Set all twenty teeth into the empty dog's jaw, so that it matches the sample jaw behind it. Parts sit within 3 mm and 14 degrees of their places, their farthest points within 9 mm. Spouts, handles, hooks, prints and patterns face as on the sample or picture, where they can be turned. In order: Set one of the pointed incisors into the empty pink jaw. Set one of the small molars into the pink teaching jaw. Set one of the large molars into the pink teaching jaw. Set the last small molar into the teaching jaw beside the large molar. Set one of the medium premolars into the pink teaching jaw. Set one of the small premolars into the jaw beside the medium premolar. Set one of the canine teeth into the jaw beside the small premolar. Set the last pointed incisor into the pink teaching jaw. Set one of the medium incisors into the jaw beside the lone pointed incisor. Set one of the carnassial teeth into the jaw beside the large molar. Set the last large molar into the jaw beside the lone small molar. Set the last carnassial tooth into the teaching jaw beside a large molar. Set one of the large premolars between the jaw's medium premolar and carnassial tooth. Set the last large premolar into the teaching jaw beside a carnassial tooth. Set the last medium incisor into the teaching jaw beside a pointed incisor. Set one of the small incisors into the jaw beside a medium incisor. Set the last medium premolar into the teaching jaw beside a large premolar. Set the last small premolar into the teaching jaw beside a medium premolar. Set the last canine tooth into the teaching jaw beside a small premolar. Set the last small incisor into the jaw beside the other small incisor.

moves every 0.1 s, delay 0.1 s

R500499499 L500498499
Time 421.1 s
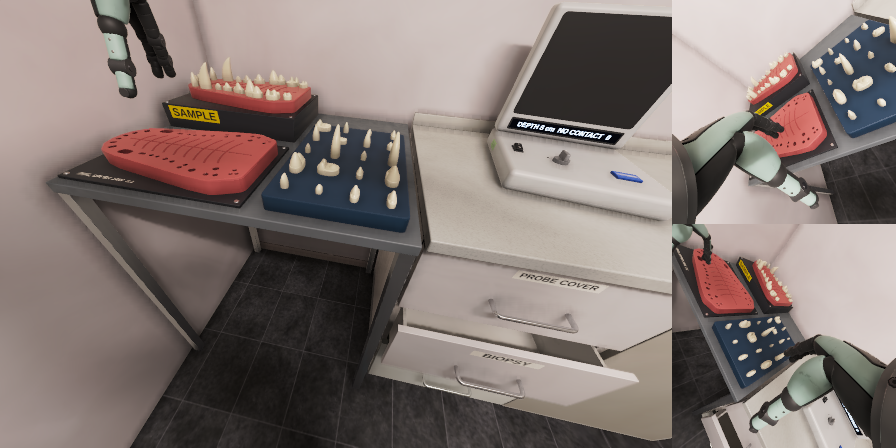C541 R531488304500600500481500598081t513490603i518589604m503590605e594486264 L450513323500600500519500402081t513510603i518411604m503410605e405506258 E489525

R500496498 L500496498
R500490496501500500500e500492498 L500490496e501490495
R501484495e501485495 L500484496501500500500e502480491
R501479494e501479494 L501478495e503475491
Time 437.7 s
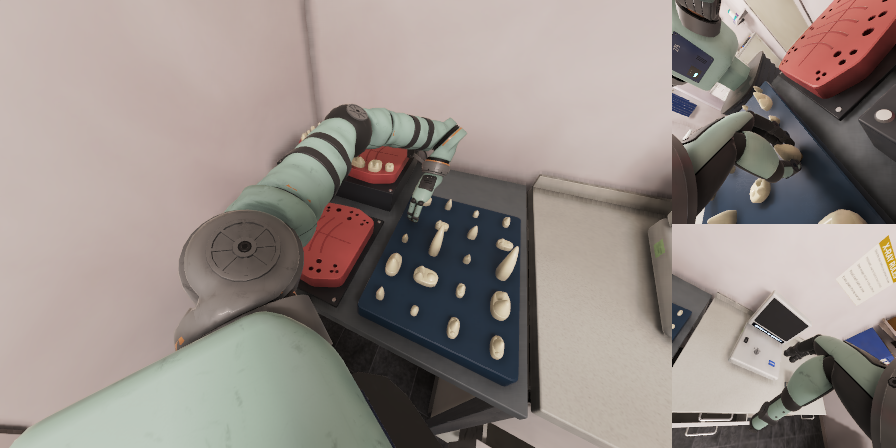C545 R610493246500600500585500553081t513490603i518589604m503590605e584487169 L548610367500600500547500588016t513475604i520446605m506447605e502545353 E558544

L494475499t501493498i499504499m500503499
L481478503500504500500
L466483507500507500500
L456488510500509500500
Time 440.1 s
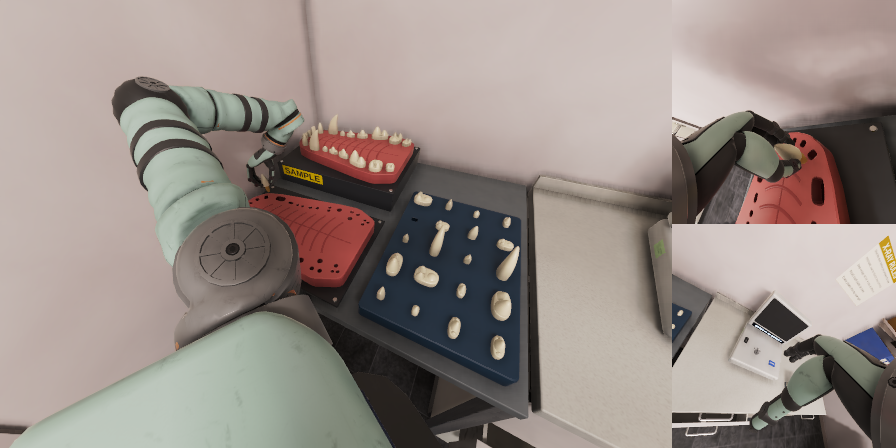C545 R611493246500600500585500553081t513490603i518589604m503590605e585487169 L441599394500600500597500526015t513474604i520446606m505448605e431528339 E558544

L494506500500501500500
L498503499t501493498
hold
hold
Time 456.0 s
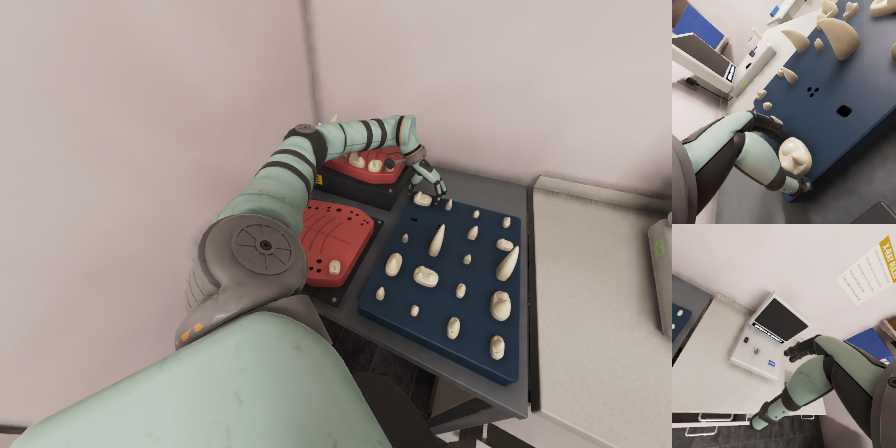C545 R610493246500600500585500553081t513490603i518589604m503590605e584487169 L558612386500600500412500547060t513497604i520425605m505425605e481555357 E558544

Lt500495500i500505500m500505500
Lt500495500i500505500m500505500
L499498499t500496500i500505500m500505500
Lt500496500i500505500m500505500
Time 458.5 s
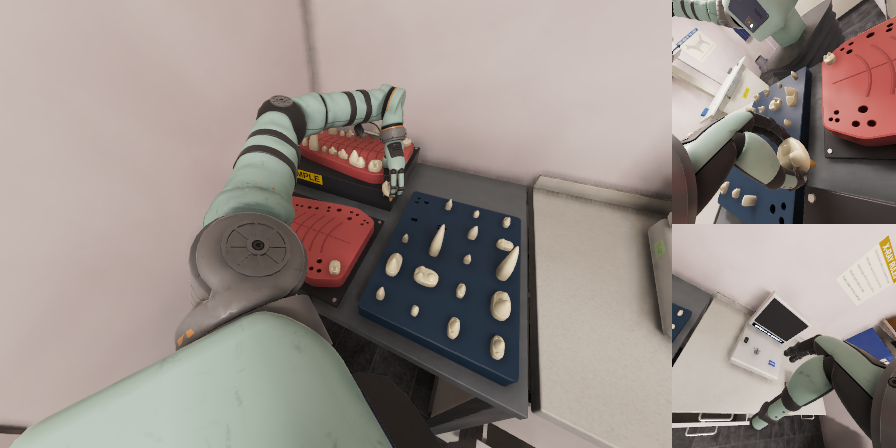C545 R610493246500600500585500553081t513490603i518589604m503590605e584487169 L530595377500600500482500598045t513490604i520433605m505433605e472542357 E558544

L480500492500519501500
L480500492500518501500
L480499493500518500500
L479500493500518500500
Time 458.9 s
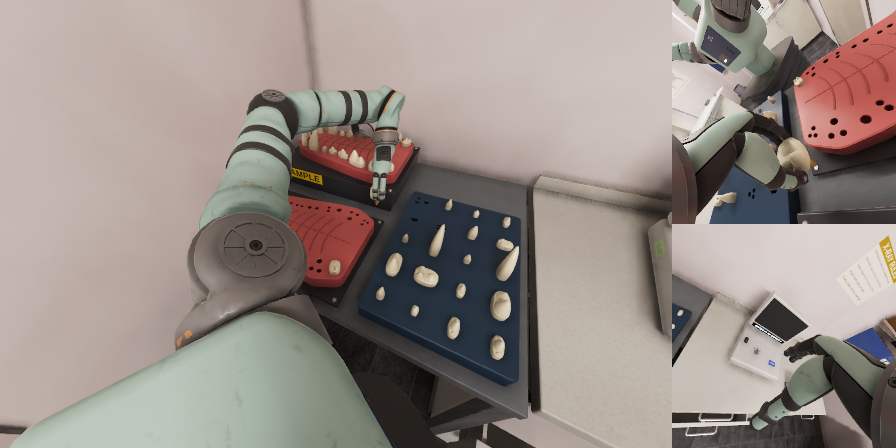C545 R610493246500600500585500553081t513490603i518589604m503590605e584487169 L522596374500600500511500599045t513490604i520433605m505433605e469539357 E558544

L479501493500518501500
L480502493500519501500
L481503493500519500500
L481505493500517500500
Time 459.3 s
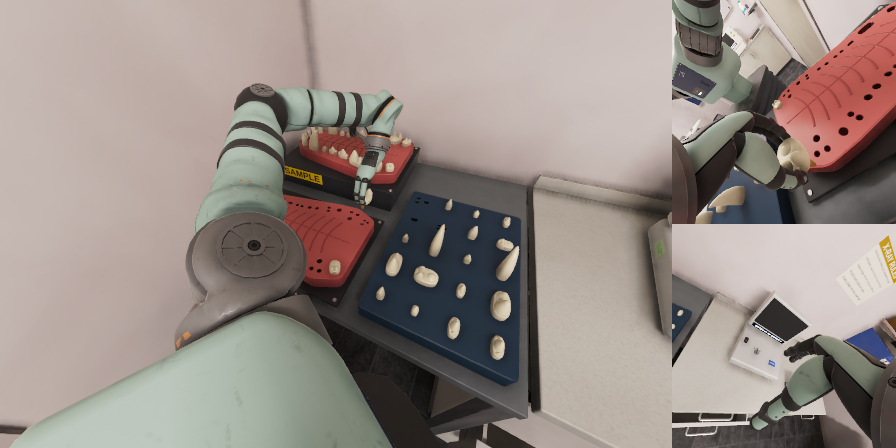C545 R610493246500600500585500553081t513490603i518589604m503590605e584487169 L513597372500600500539500592045t513490604i520433605m505433605e465536356 E558544

L483507493500515501500
L489508496500510501500
L495507497500504500500
L498504498500501500500
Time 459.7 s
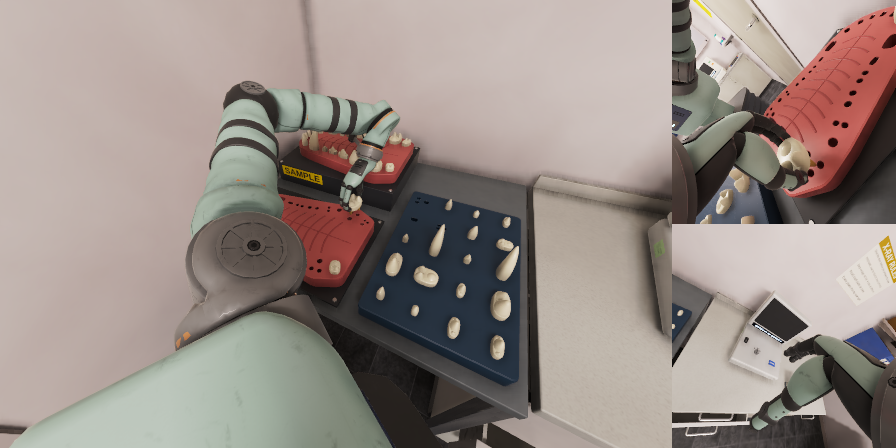C545 R611493246500600500585500553081t513490603i518589604m503590605e585487169 L506600370500600500558500581045t513490604i520433605m505433605e461535355 E558544

hold
Lt500486498i500507499
hold
Lt500482498i500509499m500509498
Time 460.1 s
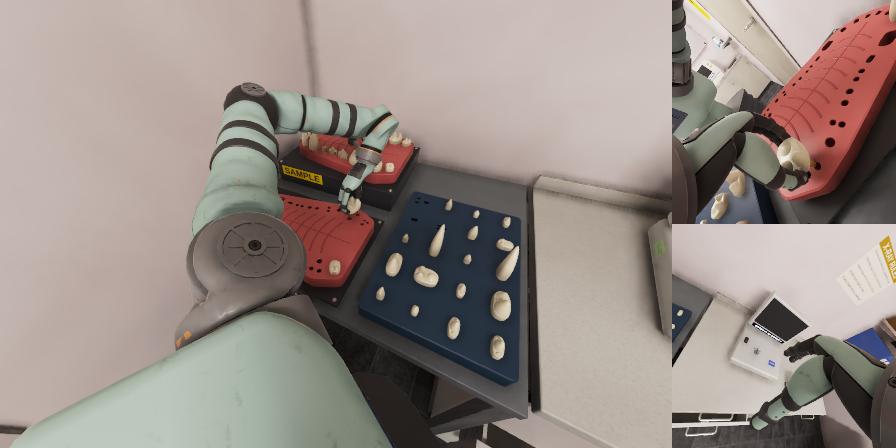C545 R611493246500600500585500553081t513490603i518589604m503590605e584487169 L505602370500600500559500581045t513490604i520433605m505433605e461536355 E558544

L500499498t501473494i499513498m499513496
L500501498t502469493i498515498m499515496
L499504498t503468492i498516498m499516496
L499506499
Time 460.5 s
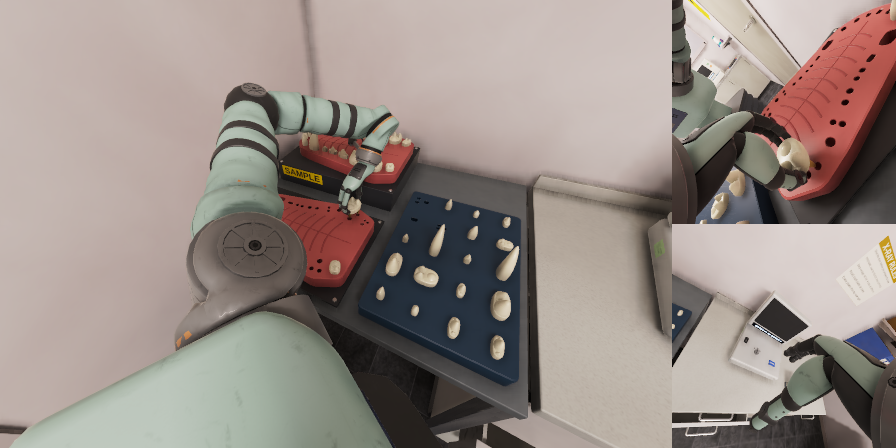C545 R611493246500600500585500553081t513490603i518589604m503590605e585487169 L505602370500600500559500581043t512489604i520434605m505433605e461536355 E558544

L500509499i499516497
L500511498
L500512498
L500511499
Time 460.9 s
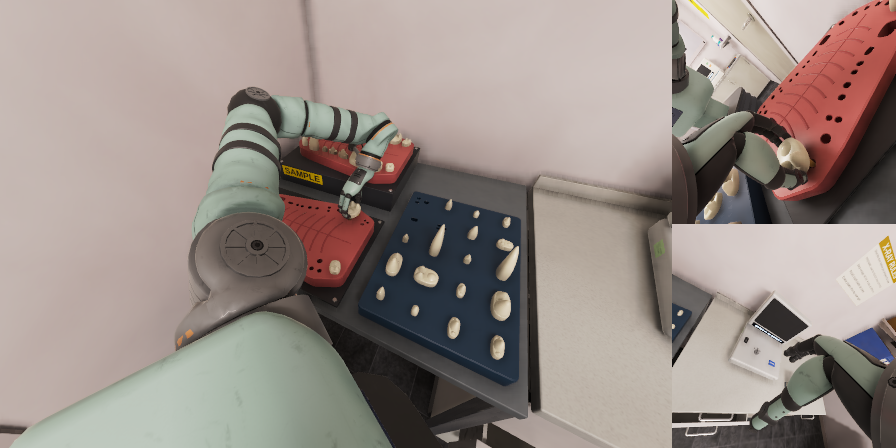C545 R611493246500600500585500553081t513490603i518589604m503590605e585487169 L505607370500600500559500581043t513489605i521434606m505433605e462538356 E558544

L500509499
L500507499
L500504499
hold
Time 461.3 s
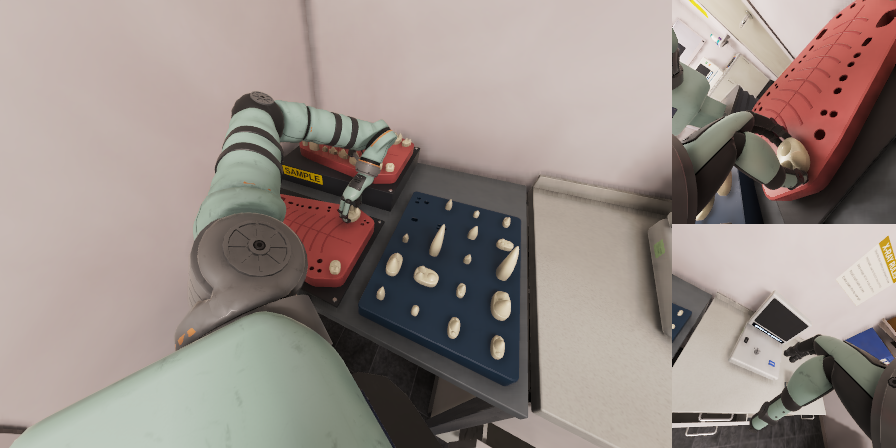C545 R611493247500600500585500553081t513490603i518589604m503590605e585487170 L505610370500600500559500581043t513489605i521434605m505434605e463540356 E558544

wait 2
Lt501476495i498511498m500511497
L500501499t500492499i499504499m500504499
L500500499t500501500i500499500m500499500
L500500499t500501500m500499500
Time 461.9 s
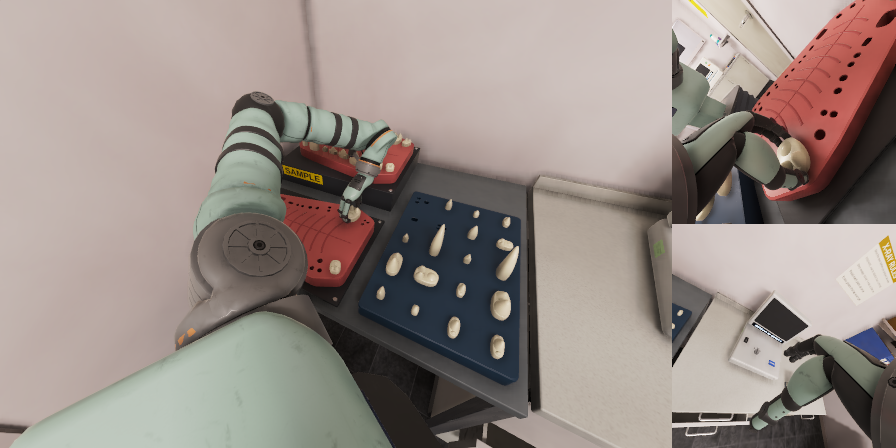C545 R611493247500600500585500553081t513490603i518589604m503590605e585487170 L505610370500600500559500581045t513490604i521433605m505433605e463540356 E558544

L500499499t500502500i500498500m500498500
L500497499t500502500i500498500m500498500
L500491499t500505500i500495500m500495500
L500485498t500506500i500493500m500492500
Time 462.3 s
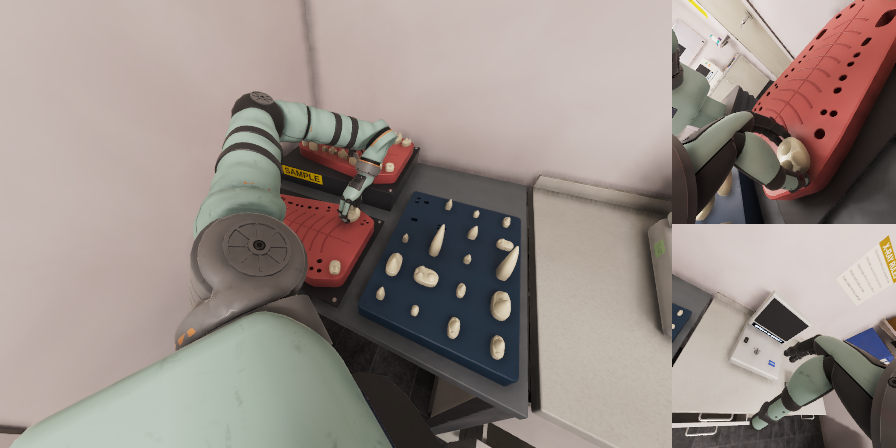C545 R611493246500600500585500553081t513490603i518589604m503590605e584487169 L505610370500600500559500581050t514493605i521431605m505430605e463539356 E558544

L500478498t499504500i499494500m500494500
L503472497500498500500i499497500m500497500
L511468494500494500500t499500500
L520466492500489500500
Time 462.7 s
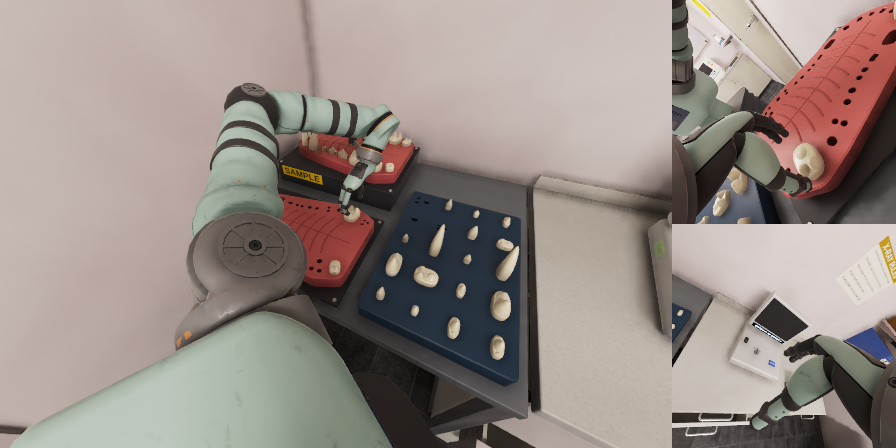C545 R611493246500600500585500553081t513490603i518589604m503590605e585487169 L507600369500600500556500583060t513497605i520425605m505424605e461536355 E558544

L528472489500485500500
L533481488500482500500
L534489487500481500500
L534494487500481500500
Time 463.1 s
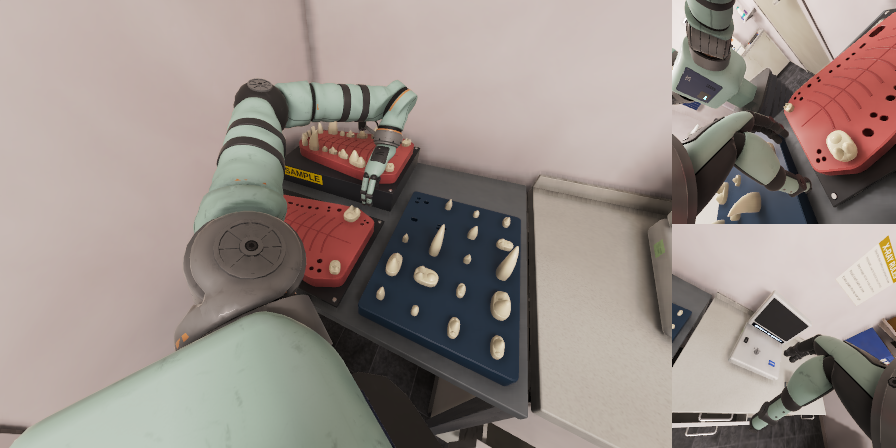C545 R611493246500600500585500553081t513490603i518589604m503590605e584487169 L520590365500600501535500594060t513497605i520425605m505424605e466535356 E558544

L534498487500481499500e516506502
L534500487500481499500
L535501487500481499500
L535503487500481499500
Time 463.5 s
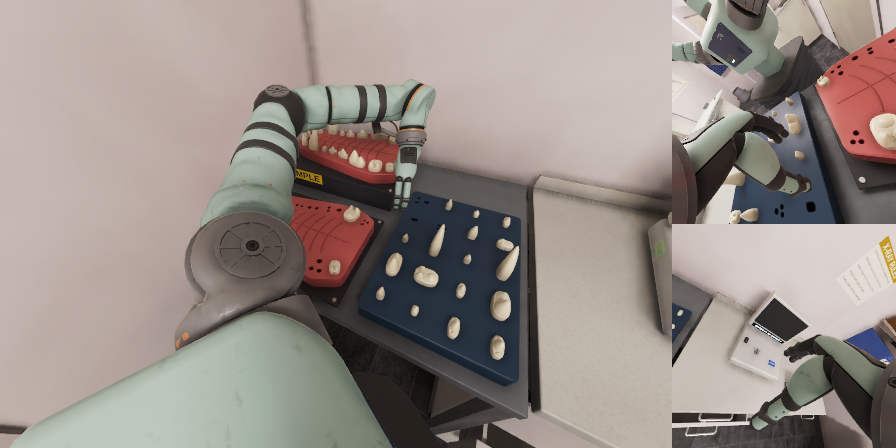C545 R610493246500600500585500553081t513490603i518589604m503590605e584487169 L535589360499600500507500600060t513497605i520425605m505424605e473538357 E558544

L534503487500481499500
L534504487500481499500
L534504488500481499500
L534504488500481499500
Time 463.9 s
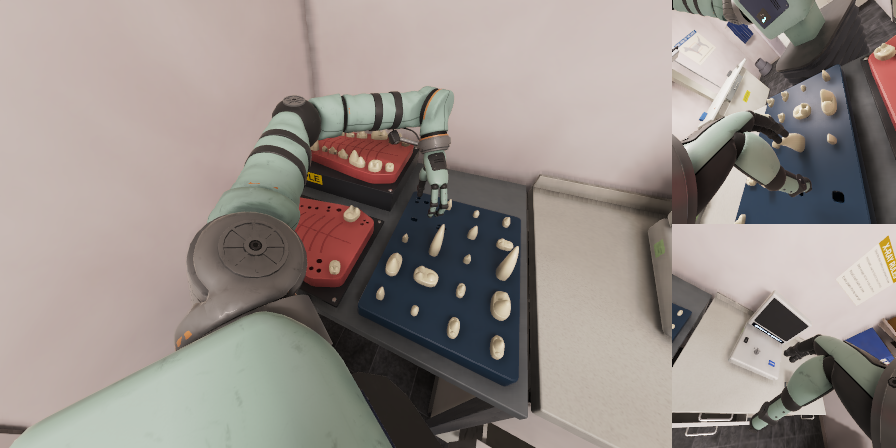C545 R610493246500600500585500553081t513490603i518589604m503590605e584487169 L551591355499600500478500598060t513497605i520425605m505424605e479542357 E558544

L534504487500481499500
L535504487501481499500
L535505487501480499500
L534505487501480499500
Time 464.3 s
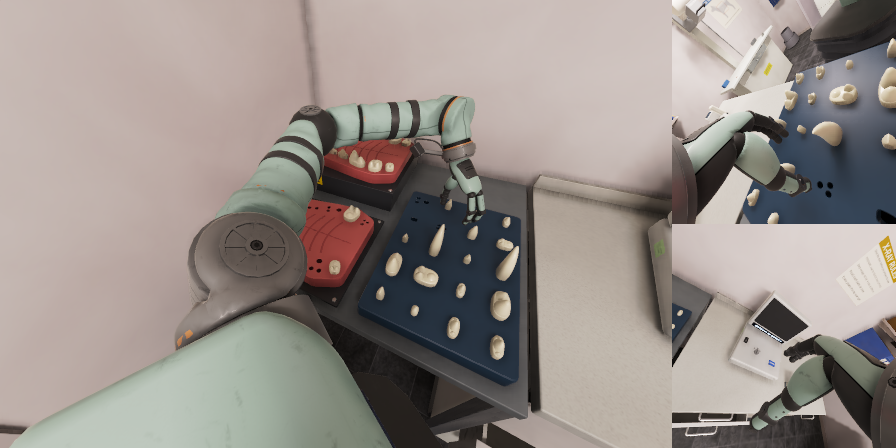C545 R610493246500600500585500553081t513490603i518589604m503590605e584487169 L566594350499600500451500587060t513497605i520425605m505424605e486547357 E558544

L534506488501481499500
L534507488500481499500
L535509487500481499500
L534512488501482498500
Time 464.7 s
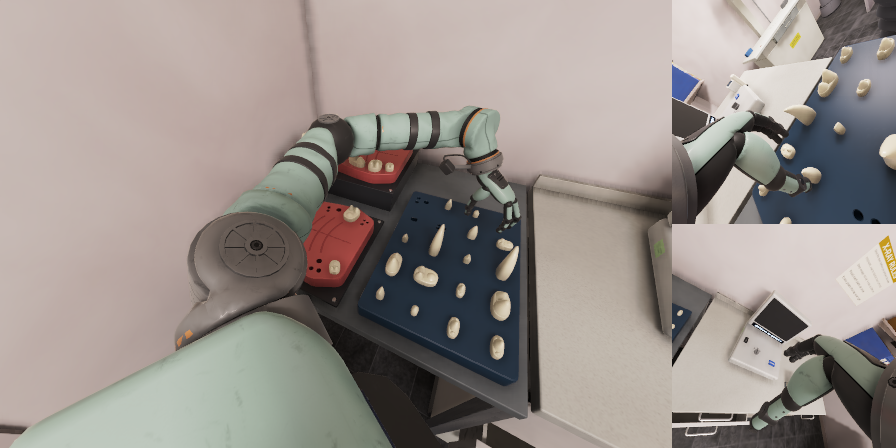C545 R610493246500600500585500553081t513490603i518589604m503590605e584487169 L582597345499600499428500569060t513497605i520425605m505424605e494550355 E558544

L531515489501483498500
L526518490501485499500
L517520493501490499500
L509520497501495499500
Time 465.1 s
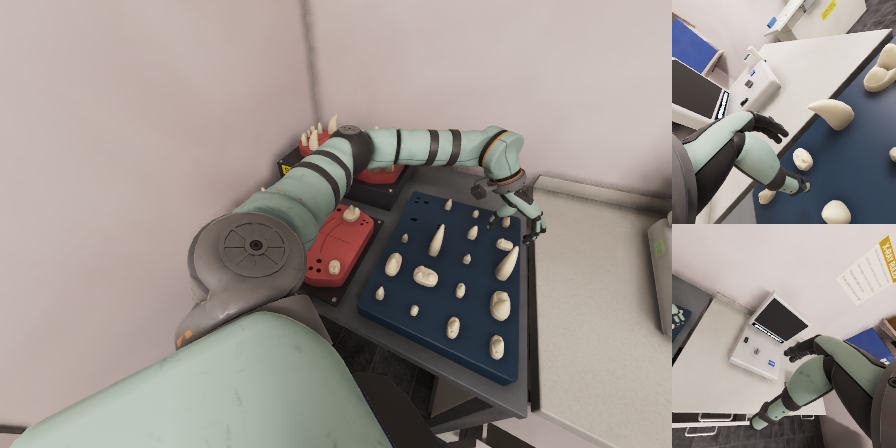C545 R610493246500600500585500553081t513490603i518589604m503590605e584487169 L595604341499600499413500550060t513497605i520425605m505424605e503554352 E558544

L503516499
L499511499501499500500
L498505499
hold
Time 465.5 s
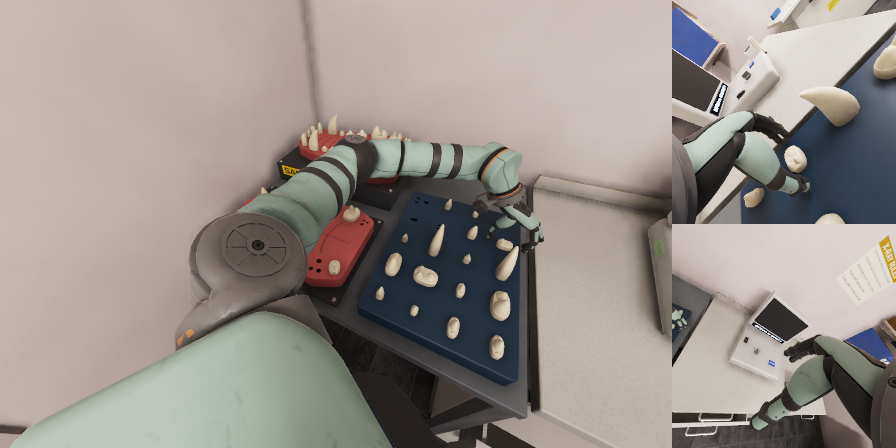C545 R610493246500600500585500553081t513490603i518589604m503590605e584487169 L596611341499600500412499547060t513497605i520425605m505424605e505558351 E558544

hold
L499500500t500497500i500503500m500503500
L499502501t500495500i500505500m500505500
Li500505500
Lt500495500i500505500m500505500
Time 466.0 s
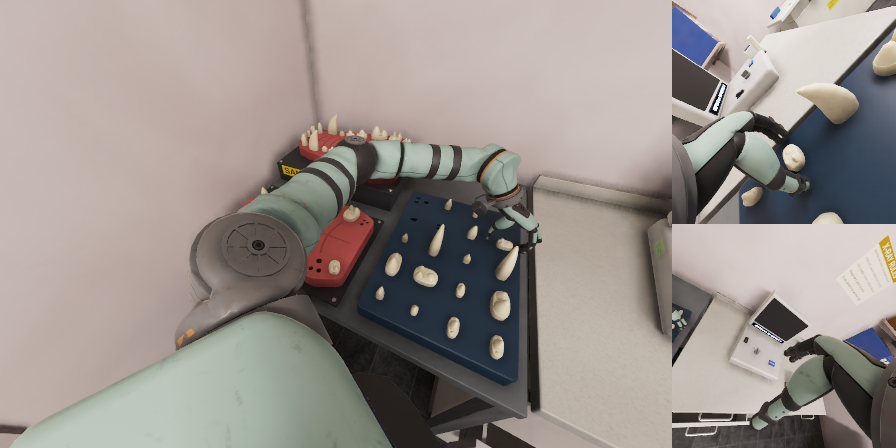C545 R610493246500600500585500553081t513490603i518589604m503590605e584487169 L596612341500600500412500547056t513495605i520427605m505426605e505559351 E558544

Lt500496500i500505500m500505500
Lt500496500i500505500m500505500
Lt500496500i500505500m500505500
Lt500496500i500505500m500505500
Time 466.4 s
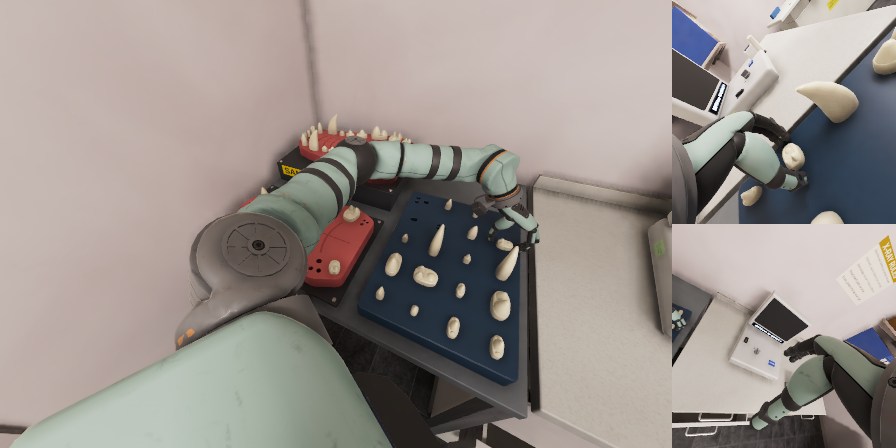C545 R610493246500600500585500553081t513490603i518589604m503590605e584487169 L596612341500600500412500547045t513490605i520433605m505432605e505559351 E558544

Lt500496500i500505500m500504500
Lt500496500i500505500m500504500
Lt500496500i500505500m500504500
Lt500496500i500505500m500504500
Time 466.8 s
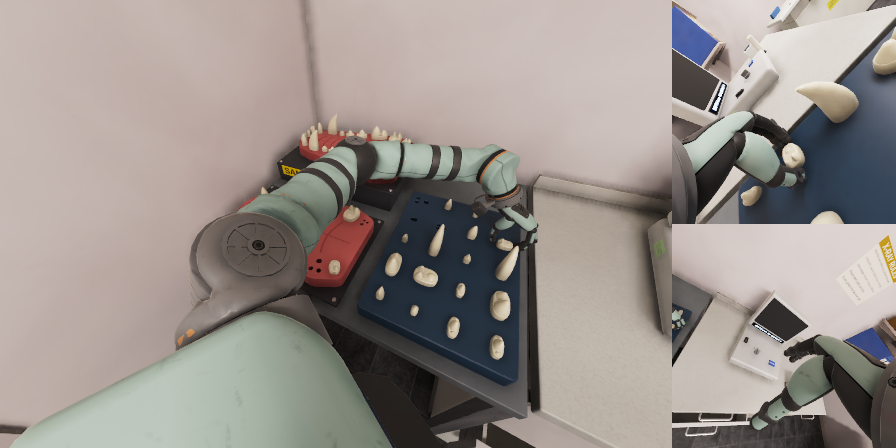C545 R610493246500600500585500553081t513490603i518589604m503590605e584487169 L596612341500600500412500547035t513486605i520439605m505437605e505559351 E558544

Lt500496500i500505500m500504500
L499498499t500495500i500501500m500504500
L499493499t500501500m500504501
L499487499t500496499i500503499m500501500
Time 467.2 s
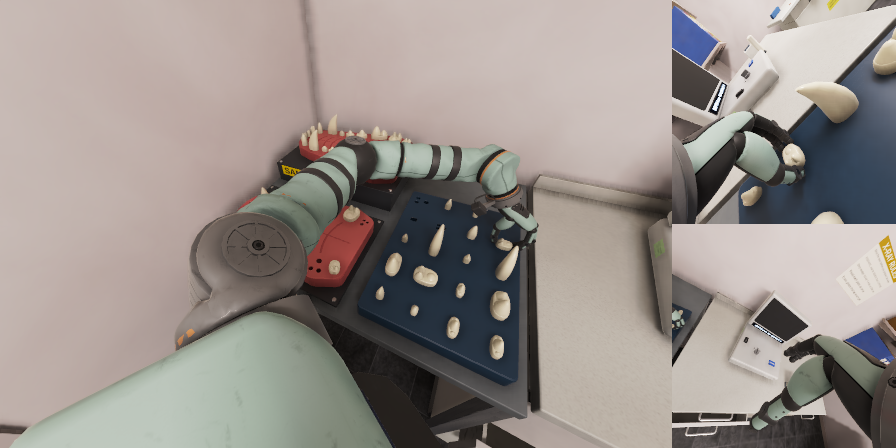C545 R610493246500600500585500553081t513490603i518589604m503590605e584487169 L596612341500600500412500547029t513483605i520442606m505441605e505559351 E558544

L499479499t500492499i499506499m500502499
L497472500500501500500t501487498i499507499m500503498
L490469501500506500500m500504498
L482468504500511500500t501488497i499508498m500505498
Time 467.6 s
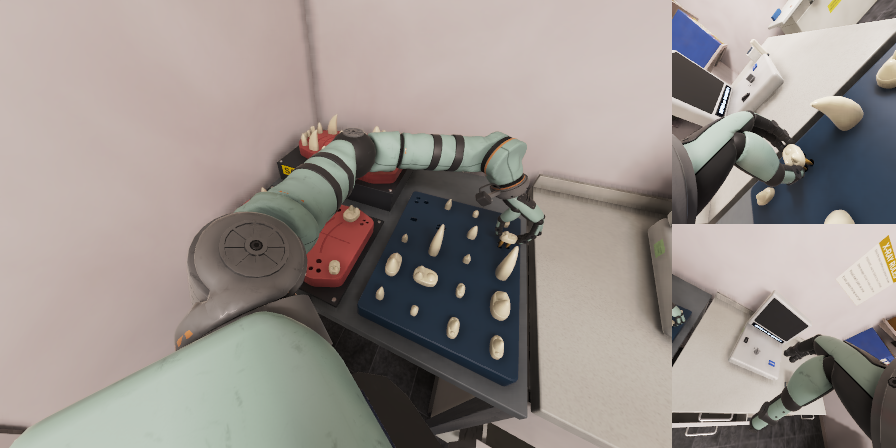C545 R610493246500600500585500553081t513490603i518589604m503590605e584487169 L596604341500600500412500547028t512483605i520442606m505442605e504555352 E558544

L476475506500515500500t501488497m500506498
L473483506500518500500t501487497i499509498
L472489506499519500500
L472492507499519501500
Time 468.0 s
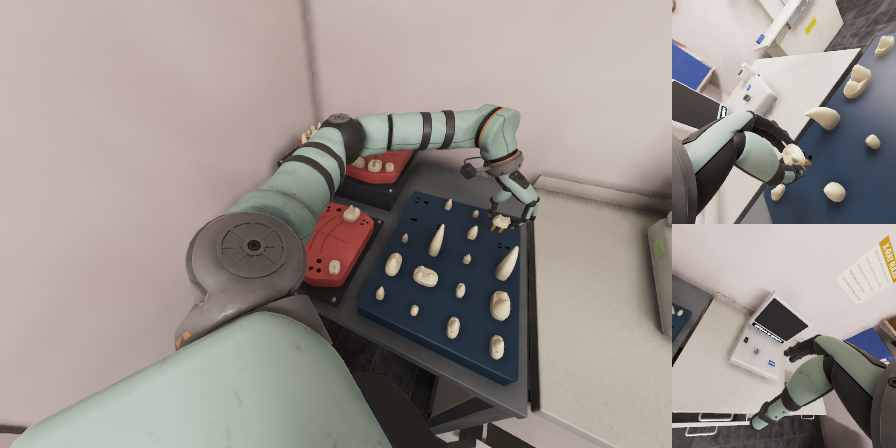C545 R610493246500600500585500553081t513490603i518589604m503590605e584487169 L587594344500600501424500565027t512482604i520443606m505443605e498549354 E558544

L472495507500519501500t502486497
L471497506500519500500
L471498506500519501500
L471499507500519501500
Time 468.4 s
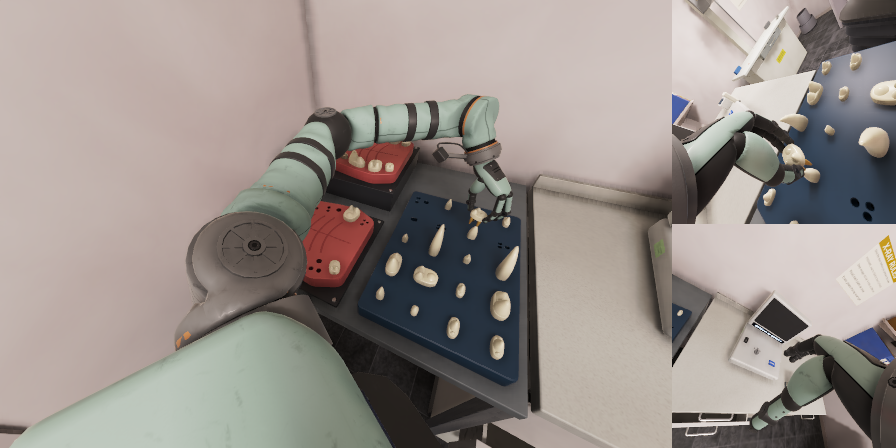C545 R610493246500600500585500553081t513490603i518589604m503590605e584487169 L574592347501600500446500584027t512482604i520443606m505443605e492547356 E558544

L472500507500518500500
L472500507500518501500
L471501506500519501500
L472501506500519501500
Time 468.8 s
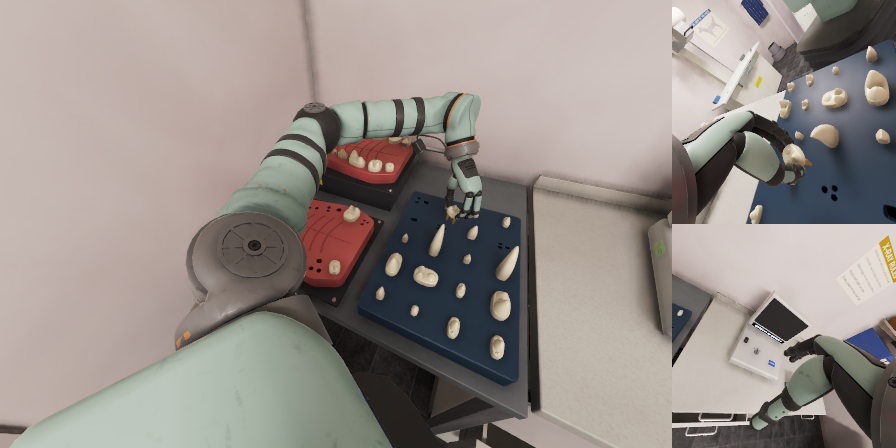C545 R610493246500600500585500553081t513490603i518589604m503590605e584487169 L562592350500600500471500596027t513482604i520443606m505443605e488545357 E558544

L472501506500519501500
L471501507500519500500
L471501507500519500500
L471501506501519501500
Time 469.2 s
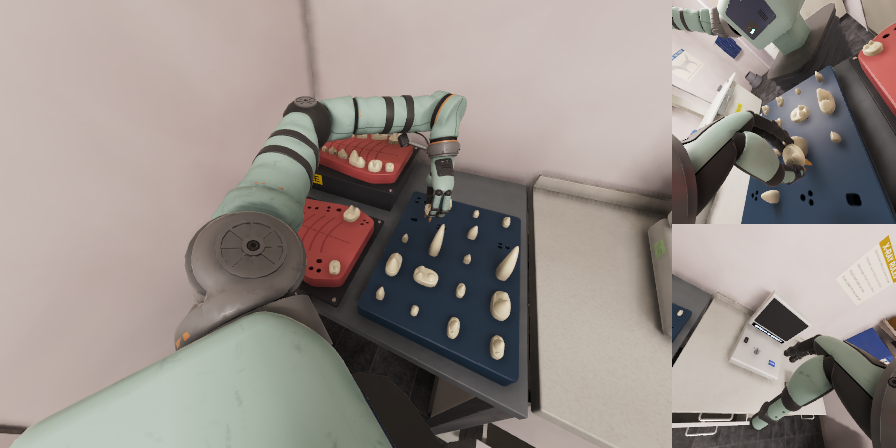C545 R610493246500600500585500553081t513490603i518589604m503590605e584487169 L550593353501600500499500600027t513482604i520443606m505443605e483542357 E558544

L472501506501518501500
L472501506500518501500
L472501506500519501500
L472502506500519501500
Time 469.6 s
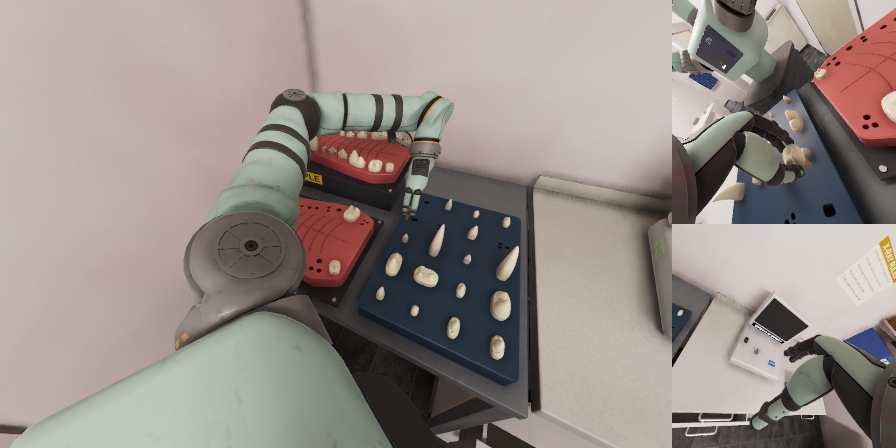C545 R610493246500600500585500553081t513490603i518589604m503590605e584487169 L537594356500600500527500596027t513482604i520443606m505443605e479539357 E558544

L472502506500518501500
L472503506501518500500
L472504506501519500500
L473505506500518501500
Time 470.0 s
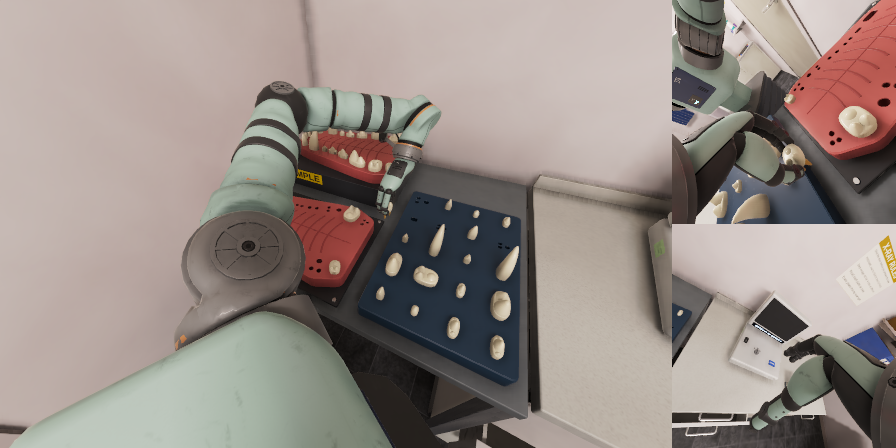C545 R610493246500600500585500553081t513490603i518589604m503590605e584487169 L525596360500600500553500585027t513482604i520443606m505443605e473536357 E558544

L476507505500515501500
L481508504500513500500
L489508502500508500500
L495507500500503500500
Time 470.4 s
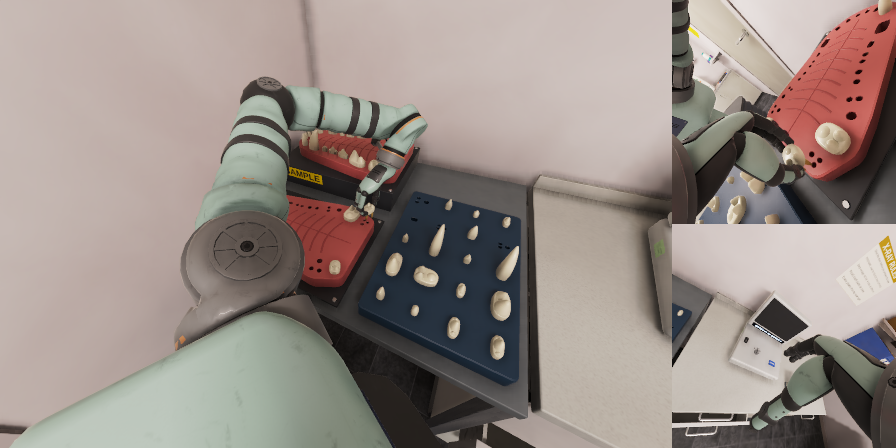C545 R610493246500600500585500553081t513490603i518589604m503590605e584487169 L515599362500600500572500569027t513482604i520443606m505443605e468534356 E558544

L498504499
hold
L500498498501500500500
hold
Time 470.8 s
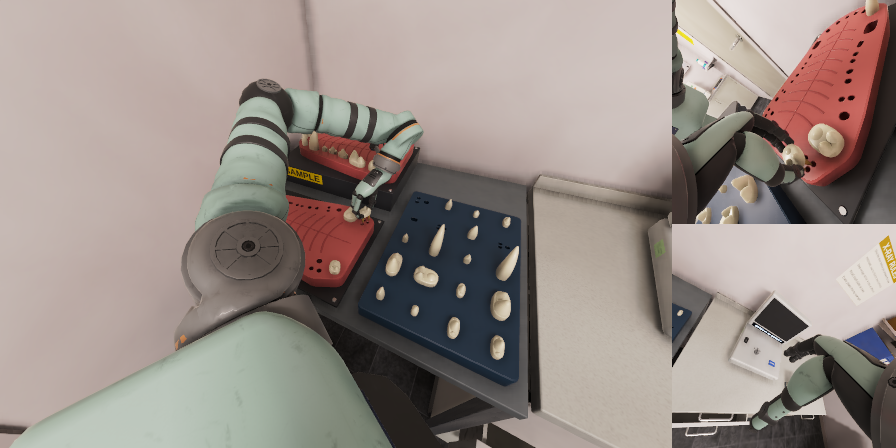C545 R611493246500600500585500553081t513490603i518589604m503590605e584487169 L513602363500600500574500567027t513482604i520443606m505443605e468535356 E558544

hold
L498500499t503483496i499510497m500507498
L498502500t504474492i498514495m500511496
L499504499t504470489i498517494m500513495
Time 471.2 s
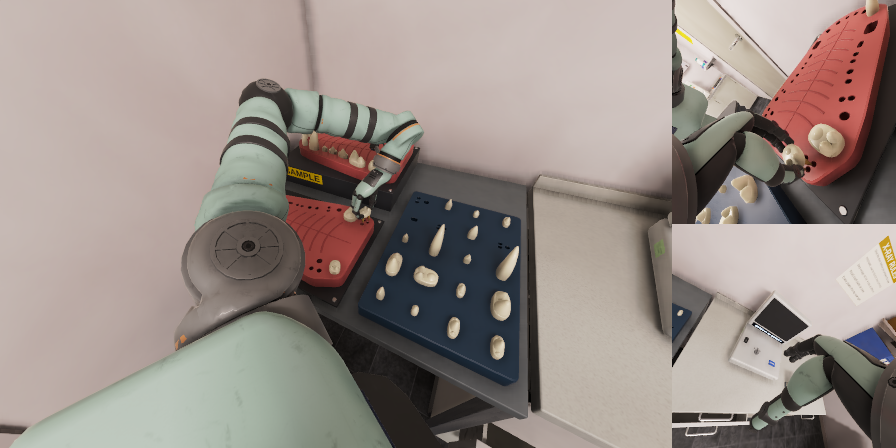C545 R610493246500600500585500553081t513490603i518589604m503590605e584487169 L513602363500600500574500567027t513482604i520443606m505443605e468535356 E558544

L499506499t503469489
L499509498t503472491i497515495m499511496
L500511498t503478494i497513496m499508497
L500511498t504477493m499509497
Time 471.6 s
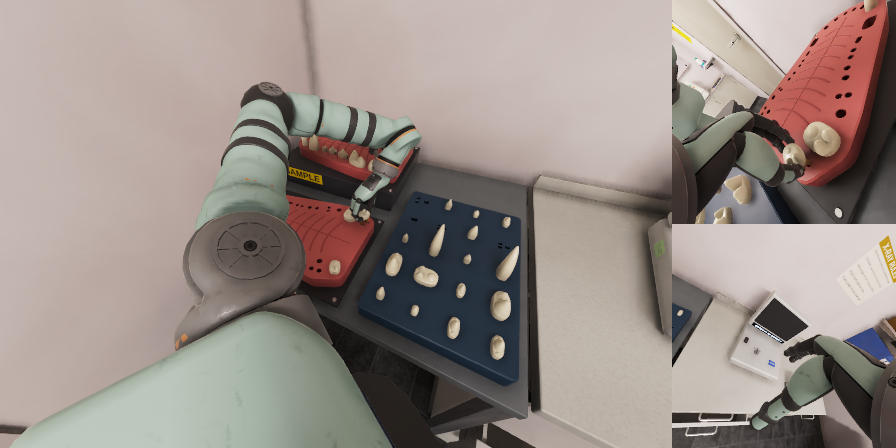C545 R611493246500600500585500553081t513490603i518589604m503590605e584487169 L513606363500600500574500567025t512481604i521444605m505444605e468537356 E558544

L500511499t504474491i498515495m500510496
L499509499t504471490i498516495m500512496
L499507499t503470489i497517494m500512495
L499504500
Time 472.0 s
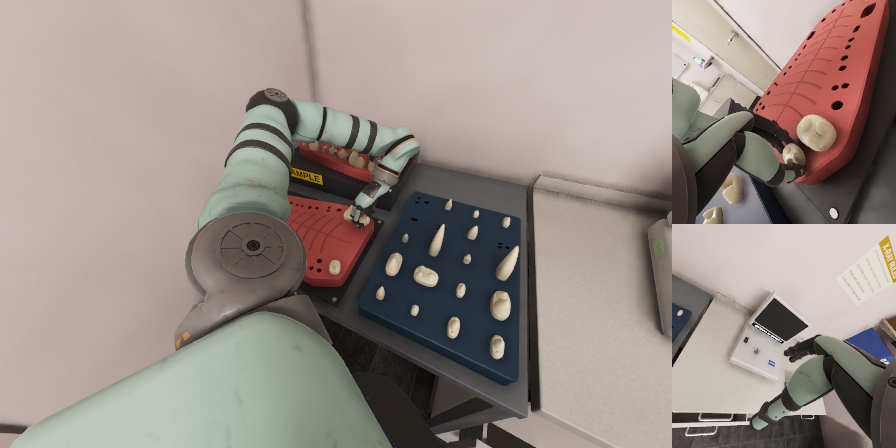C545 R611493246500600500585500553081t513490603i518589604m503590605e584487170 L513610363500600500574500567025t513481604i521443605m505444605e469539357 E558544

hold
hold
hold
L499502500t503477493i499513496m500509497
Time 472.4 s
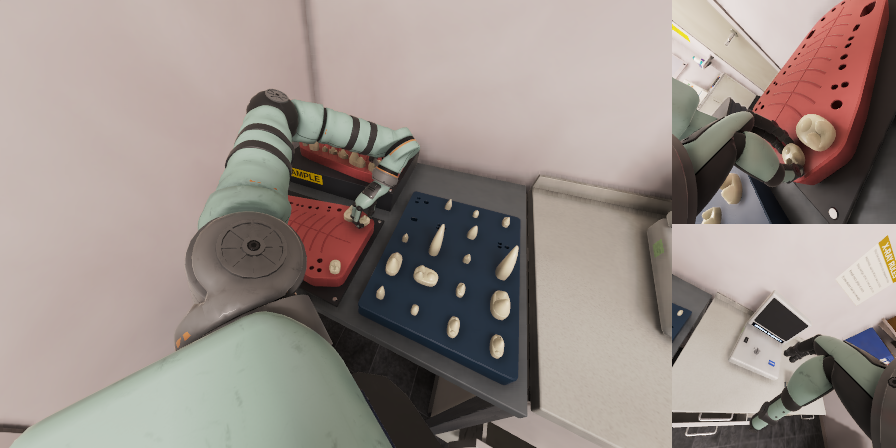C545 R611493246500600500585500553081t513490603i518589604m503590605e585487170 L513611363500600500574499567025t513481604i520443605m505444604e469539357 E558544

L499501500t501492499i500505499m500503499
L499500500t500501500i500499500m500499500
Lt500501500i499499500m500499500
L499499500t500502500i499498500m500498500
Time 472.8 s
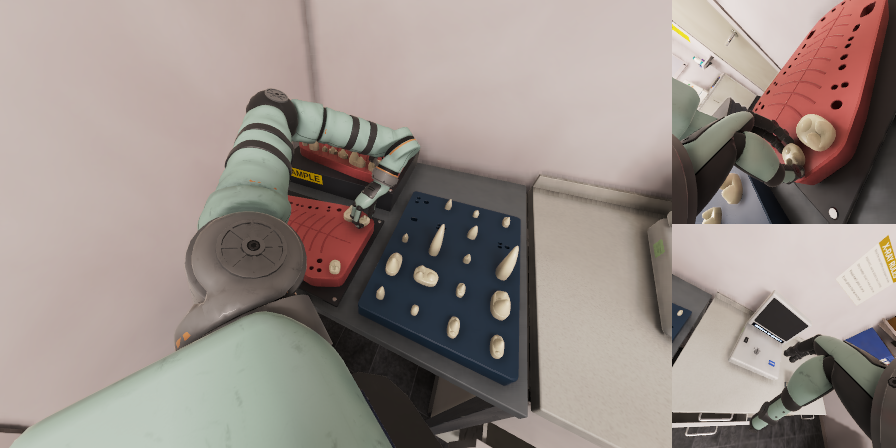C545 R611493247500600500585500553081t513490603i518589604m503590605e584487170 L513610363500600500574500567028t513483605i520442605m504443605e469539357 E558544

L499497499t500502500i499498500m500498500
L499493499t500505500i500494500m500494500
L501488499500499500500t500506500i500493500m501491500
L508484498500495500500t500504500m501494501
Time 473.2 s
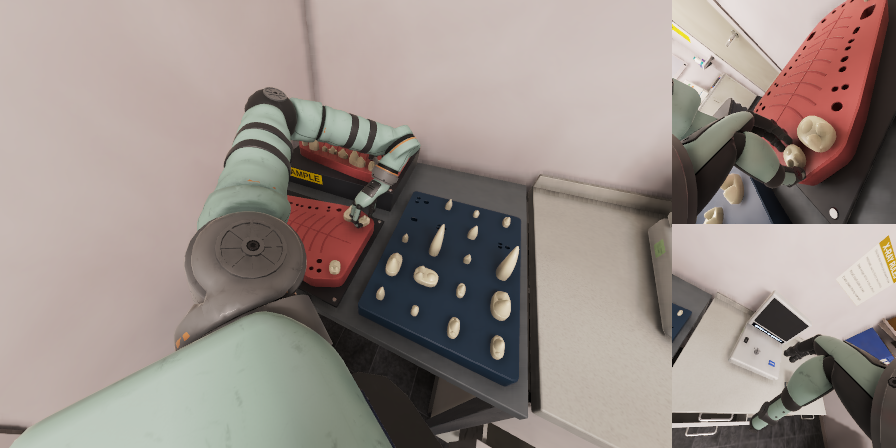C545 R611493246500600500585500553081t513490603i518589604m503590605e584487169 L513609363500600500574500567035t513486605i520438605m504439605e469538357 E558544

L516484497500491500500t500501500
L523488498500486500500m500499500
L528491498500483500500t500499500
L530494498500482500500
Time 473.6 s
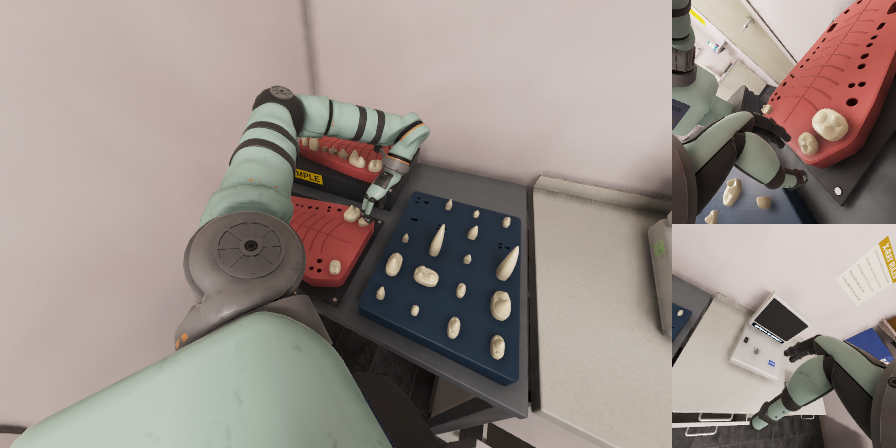C545 R611493246500600500585500553081t513490603i518589604m503590605e584487169 L521603363500600500562500579042t513489605i520434605m505434605e472538357 E558544

L530495497500482500500
L529496497500482500500
L529497497500482499500
L530498497501482499500
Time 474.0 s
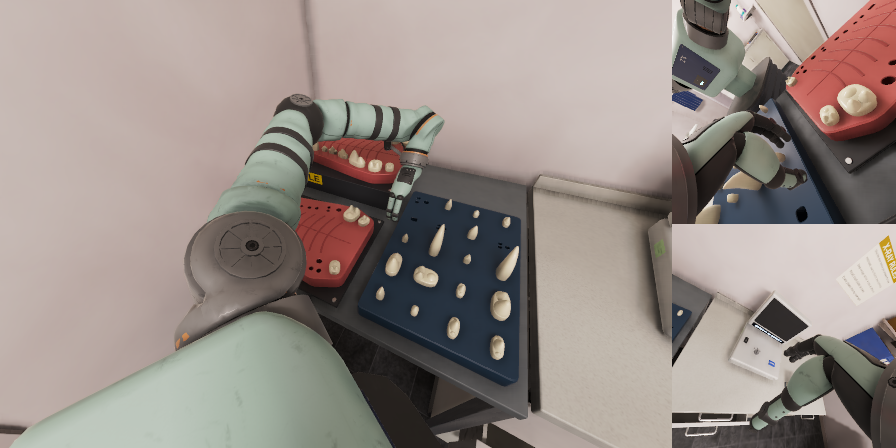C545 R610493246500600500585500553081t513490603i518589604m503590605e584487169 L535602362499600500538501593042t513488605i520434605m505433605e480542357 E558544

L530498498501483499500
L530498498500483499500
L529499497500482500500
L529499497501482500500
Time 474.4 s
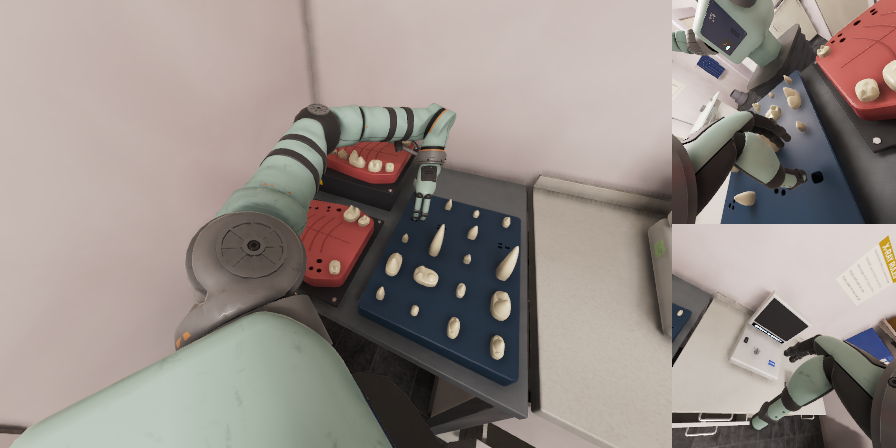C545 R610493246500600500585500553081t513490603i518589604m503590605e584487169 L548602362499600500512500599042t513488605i520434605m505433605e488546357 E558544

L530498497501482499500
L530498498500482499500
L529498498500482499500
L529498498501482499500
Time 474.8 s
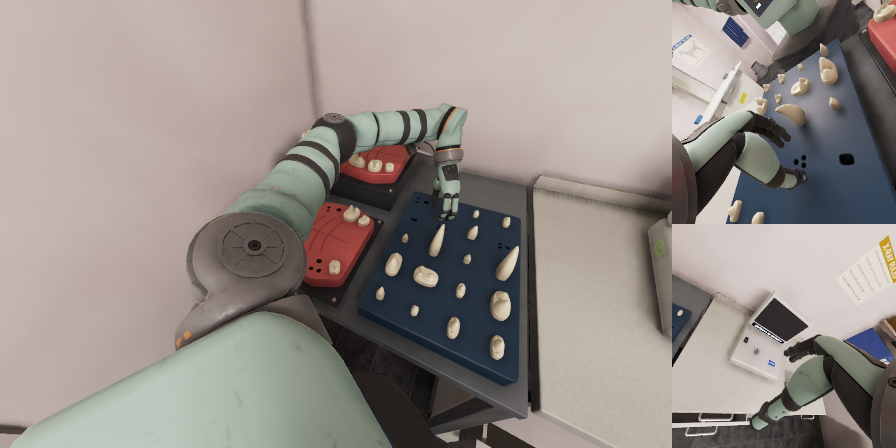C545 R610493246500600500585500553081t513490603i518589604m503590605e584487169 L562602361499600499484500599042t513488605i520434605m505433605e496550355 E558544

L530498498501482499500
L530498497501482499500
L530498497501482499500
L529499498501482499500
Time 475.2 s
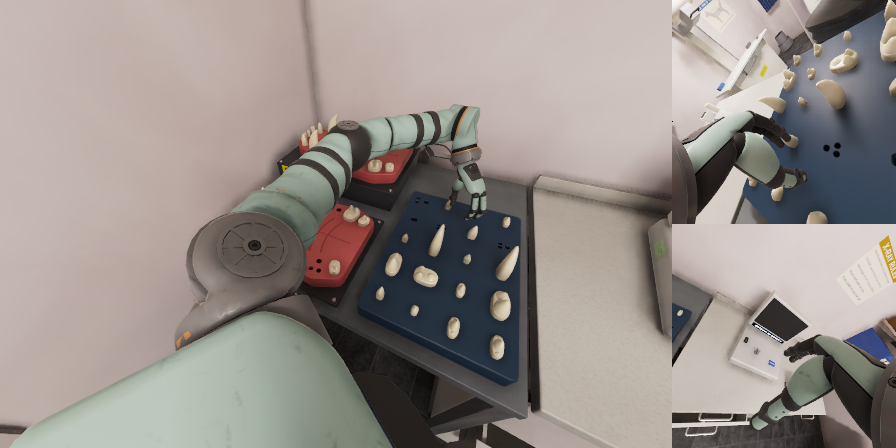C545 R610493246500600500585500553081t513490603i518589604m503590605e584487169 L575602361499600500457500590042t513488605i520434605m505433605e502552353 E558544

L529499498501482499500
L529499498501483499500
L530500498501482499500
L530501498501482499500
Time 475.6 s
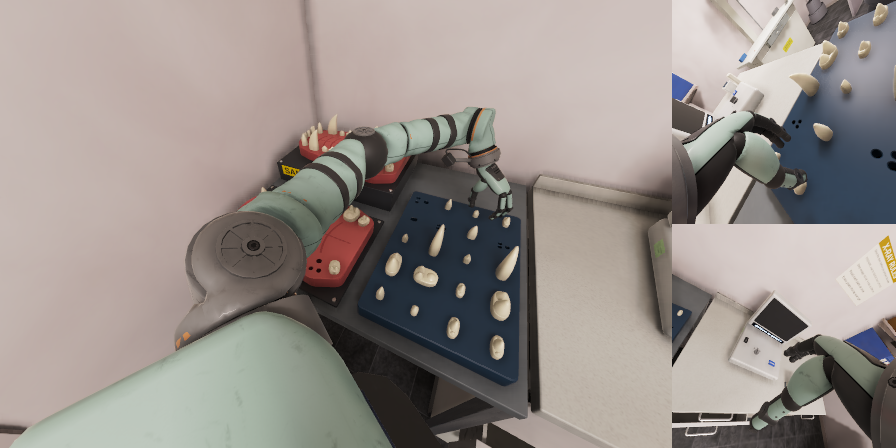C545 R610493246500600500585500553081t513490603i518589604m503590605e584487169 L589602360499600500434500575042t513488605i520434605m505433605e510554349 E558544

L529502497501482499500
L529504497501483499500
L527506498501484499500
L518510499501488500500
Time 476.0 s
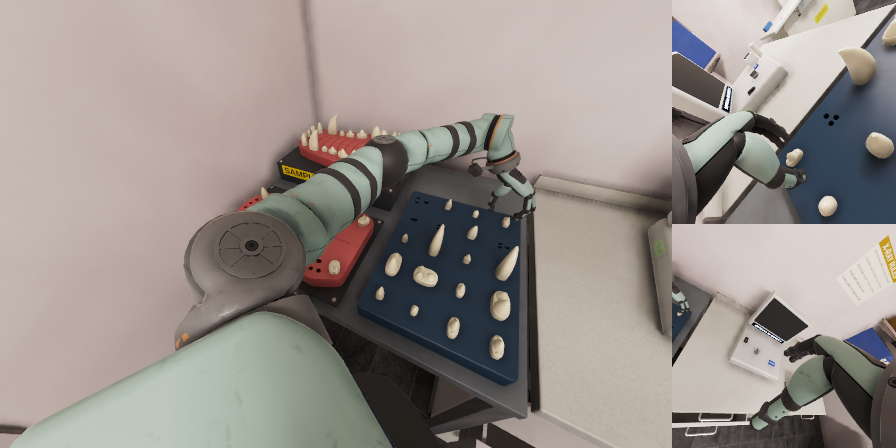C545 R610493246500600500585500553081t513490603i518589604m503590605e584487169 L602605360500600499416500555042t513488605i520434605m505433605e518556344 E558544

L509513499501494500500
L503512499501498499500
L500509499501499499500
L498505499
